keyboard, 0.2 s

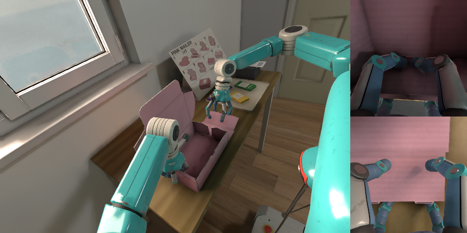R 98 510 599, -22 93 -29, -18 26 95, 67, tips 0 -40 123, 39 0 123, 0 41 123, -39 0 123. L -105 504 322, -7 100 3, 99 6 14, 12, tips 0 12 120, 13 0 120, 0 -13 120, -12 0 120. Base. Camera 1273, -13 61 78, 98 20 0

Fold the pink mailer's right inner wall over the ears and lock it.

R> d2 r4 w3 k8 j6 x1 L> x12 ring 0 1 0
